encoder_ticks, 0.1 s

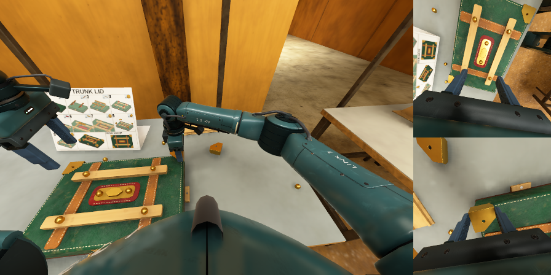R joints 76 -7 -84 66 -106 91 156, 459 107 112, 1 0 -100, -99 -11 -1, 55. L joints 125 82 -100 128 -71 106 -32, 309 332 305, 1 0 -100, -99 -17 -1, 64. Torso joints 417. Base. Head 0 45. Camera 111 0 547, 71 0 -71, 0 -100 0
2913,1971,1090,2801,842,3082,3823,55,3466,2985,908,3506,1238,3248,1682,64,417,0,0,2048,2049,2561

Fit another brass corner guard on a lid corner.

2907,1971,1086,2796,838,3076,3821,45,3467,2985,908,3506,1238,3249,1682,64,417,0,0,2048,2048,2561
